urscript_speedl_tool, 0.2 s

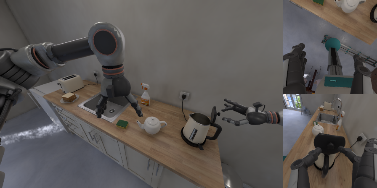R 502 408 405, -77 39 51, 44 -25 86, 45, tips 0 -33 145, 23 99 133, 0 30 147, -23 99 133. L -80 251 264, 0 100 0, 99 0 -10, 126, tips 0 76 145, 23 -74 147, 0 -74 147, -23 -74 147. Camera 1623, 0 54 84, 100 0 0

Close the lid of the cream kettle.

speedl(in_tool([-0.008, 0.005, 0.088, 0.01, 0.01, 0.00]), a=5) # right
rq_move(183) # right
set_thumb([0.000, 0.012, 0.000]) # right
set_index([0.000, 0.000, 0.000]) # right
set_middle([0.000, -0.013, 0.000]) # right
set_ring([0.000, 0.000, 0.000]) # right
speedl(in_tool([0.000, 0.000, 0.000, 0.00, 0.00, 0.00]), a=5) # left
rq_move(0) # left
set_thumb([0.000, 0.000, 0.000]) # left
set_index([0.000, 0.000, 0.000]) # left
set_middle([0.000, 0.000, 0.000]) # left
set_ring([0.000, 0.000, 0.000]) # left
